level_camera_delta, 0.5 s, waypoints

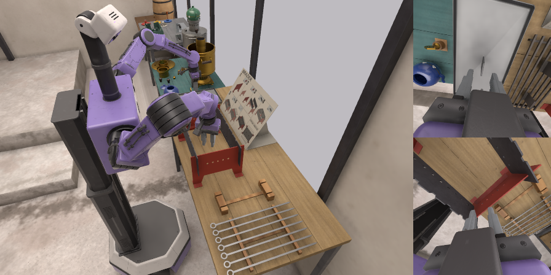R -12 751 795, 1 100 3, 96 0 -28, 27. L -103 888 1477, 0 100 0, 28 0 -96, 40. Base. Camera 991, -2 67 74, 100 3 0

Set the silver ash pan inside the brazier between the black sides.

R592572380499561500497 L500500500500500500500 B500500500
